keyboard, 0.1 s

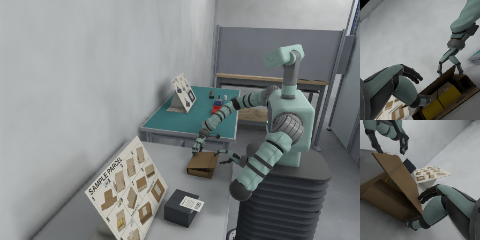R 118 750 1295, -22 90 -36, -48 -43 -77, 51, tips 13 8 105, 17 72 105, 4 71 105. L 225 713 1178, -75 58 32, 58 81 -11, 42, tips 13 -16 104, 17 -70 106, 3 -71 105. Base. Camera 787, 1 38 92, 100 -2 0

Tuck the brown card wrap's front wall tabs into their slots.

R> f1 s1 x1 L> a2 r4 w3 k1 e2 l2 z25 index 0 1 0 middle -1 1 1
